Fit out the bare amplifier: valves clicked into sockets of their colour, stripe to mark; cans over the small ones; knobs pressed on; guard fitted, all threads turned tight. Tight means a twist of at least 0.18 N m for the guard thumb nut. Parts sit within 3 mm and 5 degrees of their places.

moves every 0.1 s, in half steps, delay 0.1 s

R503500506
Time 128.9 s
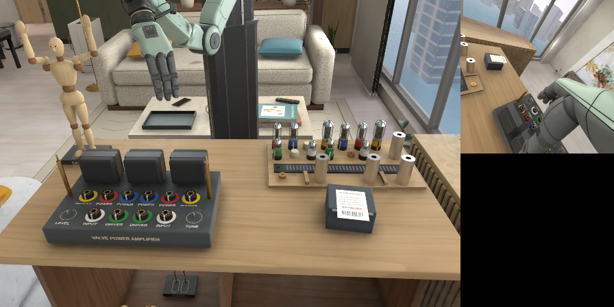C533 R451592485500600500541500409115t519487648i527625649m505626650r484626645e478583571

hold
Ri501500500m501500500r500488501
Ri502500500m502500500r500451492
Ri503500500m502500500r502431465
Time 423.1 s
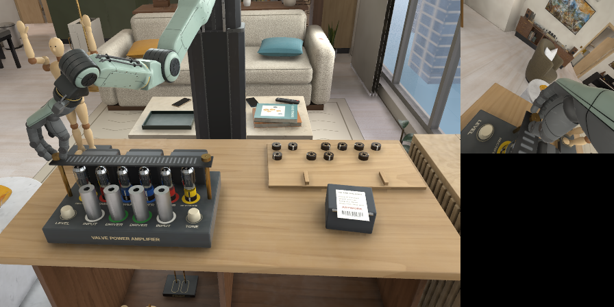C533 R378625452500600500402500517017t519538648i531575649m507575649r487551568e441592527

R498498502500468500500t500501499i500501500m500501500
R498500502500456500500t500498499i500504500m500504500
R498500500500440500500
R498500500500428500500t499498500i500502500m500502500
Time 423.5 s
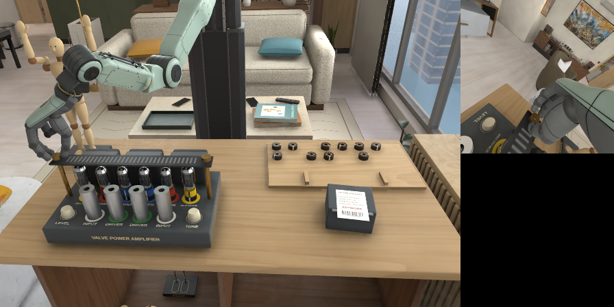C533 R378624452500600500401500489022t519537647i531578649m507578649r487551568e441599531

R500500502500422500500t499499500i500499500m500499500
R500500502500420500500i500498500m500499500
R500500500498422498500t500498500r500499503
R500500500498432498500t501497501i500501501m501501501r500499506
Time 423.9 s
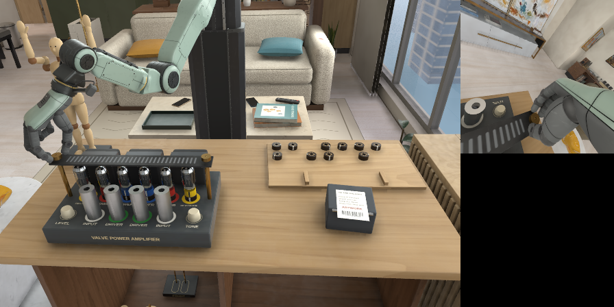C533 R378624452500600501423500436023t519535647i531577649m507578649r487551568e437607540

R498502500500446500500i500502501m501502501r500497508
R500502500500462500500t501500501i500499501m501499501r500498509
R502502500498482498500t500505501i500495500m500495500
Rt500508501i500494500
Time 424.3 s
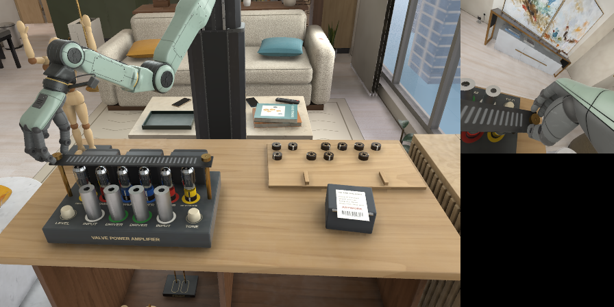C533 R378625452499600500451500413026t519533648i531578650m508578650r487548578e432607544

R500500502t500505500i500494500m500495500
Rt500499500i500495500m500498500
Rt501514495i498494497m500494497r500500498
Rt503529490i497488495m499487494r500500496
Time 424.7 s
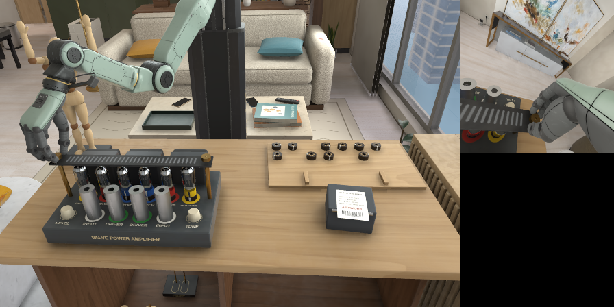C533 R378625452500600500451499413019t519536649i531572651m508574650r487548580e431608544

Rt505541482i497482492m499482491
Rt504539483i497482493r500500496
Ri497482493m499481491r500500497
Rt502532487i497485495m499484493r500500497
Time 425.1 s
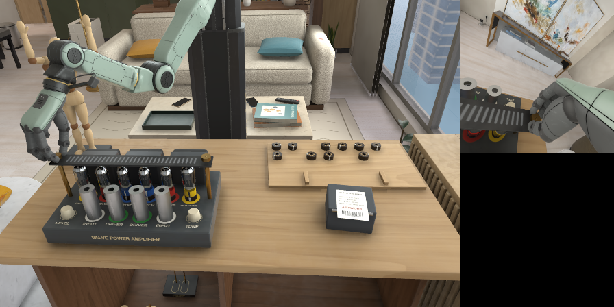C533 R378625453500600500451500413014t521539648i531571649m508574649r487548575e432608544

Rt502531488i497486495m499485493r500501497
Rt503534485i496484494m499483492r500501497
R498498500500506500500t502529489i497487495m499486494r500501497
R498498500500522500500t502533487i497485494m499484493r500501497
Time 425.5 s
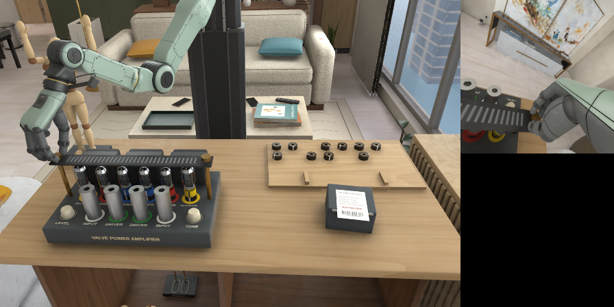C533 R378625452500600500451500413014t521539648i531571650m508574649r487549571e432608544

R498500500500534500500t503536484i497483493m498482491
R498500500500538500500t503538483i497483493m498481491r500501498
R498498500502538500500t505538483r499502499
R496498501502538500500m500480490
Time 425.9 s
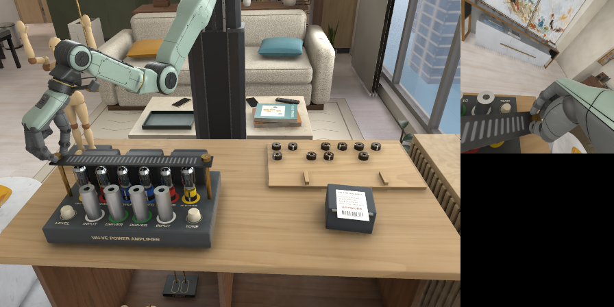C533 R379625452500600499431500427013t517540648i531570649m506574650r487551568e435608543

R498498500500538502500
R498498500500538502500
R496498501500538500500
R496498503500538500500
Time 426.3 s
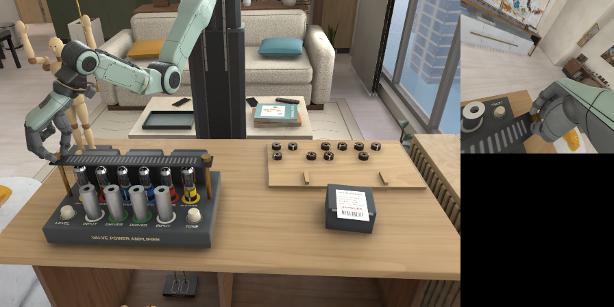C533 R379625452500600500414500450012t514541648i531569649m507574649r486552568e438607540

R496498503500538500500t512537484
R496498503502538500500
R497498505502540500500
R497498505500540500500
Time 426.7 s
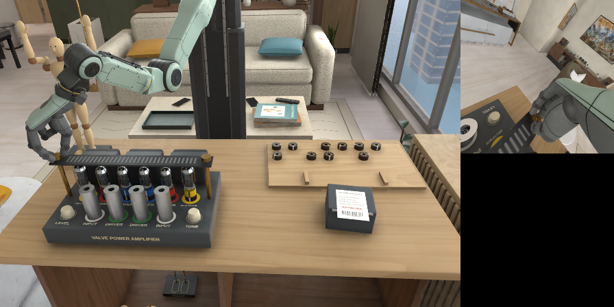C533 R379625452500600500403500476011t514541648i531568649m507574649r486552568e440603535

R499498504500538500500t513537484m500480490
R499498504502538500500
R499498504502540500500
R499498504502540500500t515536484
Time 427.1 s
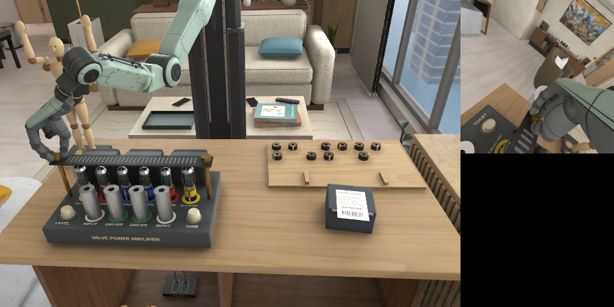C533 R378625452500600500400500504012t513541648i532568649m509574650r486552568e441597530

R499498506500532500500
R499498506500518500500
Rt517535485i496486494
hold
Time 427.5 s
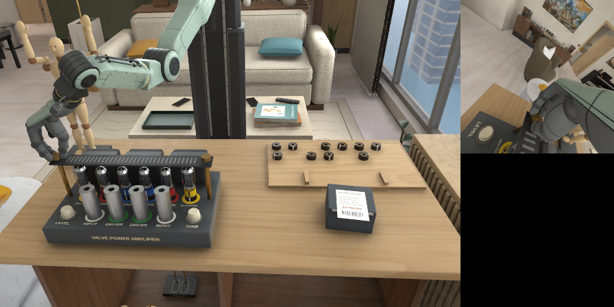C533 R378625452500600499402500522012t513541648i532568649m509574650r486552568e441591526

hold
R499498506502516500500
R499498504502532500500t518535485
R501498504500540498500
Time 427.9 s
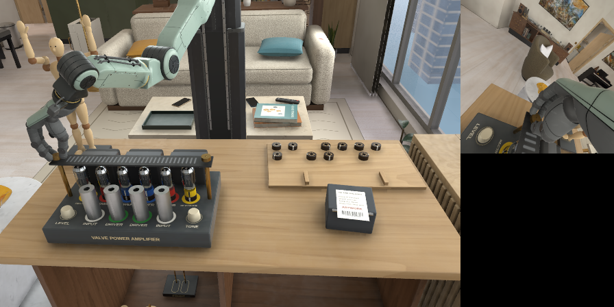C533 R378625452499600500404499529012t514540648i532568649m509574650r486552568e441589525

R501498506500538498500
R501498506500524500500t519535484
hold
Rt520536484
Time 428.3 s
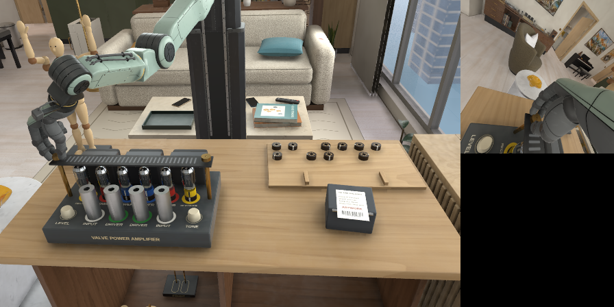C533 R378625452499600500412500548012t514540648i532568649m509574650r486552568e440578521

hold
R501498506502502498500t515528489i497489496m498483492
R501498506502498498500t505510498i499496499m499494498
R501498506500494500500t499500500i499500500m501500500
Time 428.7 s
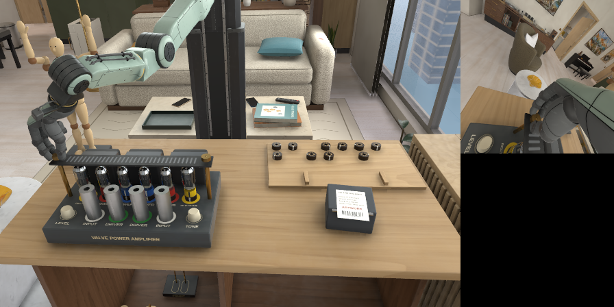C533 R378625452500600500412500547013t516540648i532569649m508574650r486552568e440578521

R501498506500490500500t499500500i500501500m501501500
R501498506502484498500t500500499
R501498504502470500500t500500499i500500499m500501499
R503498504500454500500t500498499i499502499m500503499
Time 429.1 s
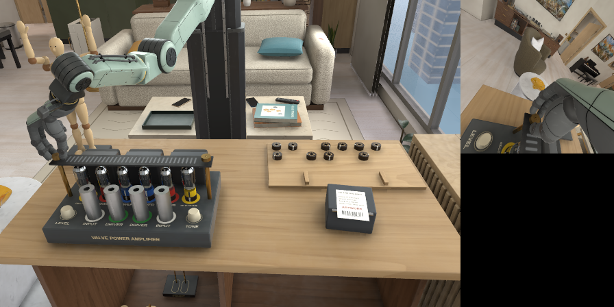C533 R378624452500600500407500537018t515537648i533571649m509576650r486552568e440583522

R503500504500442500500t501494500i499507500m500506500r500498503
R500500502500434500500t503494500i499509500r501497507
R500500500500428500500t503497501i499508501m499502501r501497508
R500500500500424500500t503500501i499503501r500499507
